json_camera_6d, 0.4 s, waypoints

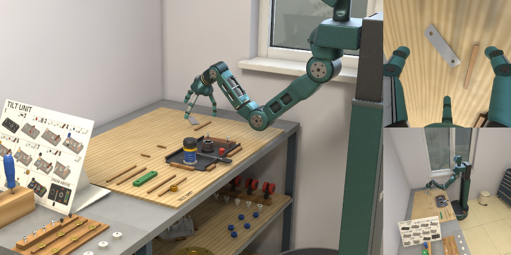R 18 -77 2593, -25 84 48, 50 54 -68, 148, tips 0 -84 153, 73 42 152, -73 42 152. Base. Camera 1629, 0 -95 -33
{"arm": {"position": [0.018, -0.077, 2.593], "rotation": [0.828, -0.073, 0.556, 0.503, 0.537, -0.678], "gripper": 0.148, "thumb": [0.000, -0.084, 0.153], "index": [0.073, 0.042, 0.152], "middle": [-0.073, 0.042, 0.152]}, "base": [0.000, 0.000, 0.000]}

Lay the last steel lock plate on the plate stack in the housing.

{"arm": {"position": [0.005, -0.089, 2.636], "rotation": [0.917, -0.075, 0.391, 0.374, 0.496, -0.784], "gripper": 0.119, "thumb": [0.000, -0.068, 0.153], "index": [0.057, 0.033, 0.153], "middle": [-0.058, 0.034, 0.153]}, "base": [0.000, 0.000, 0.000]}
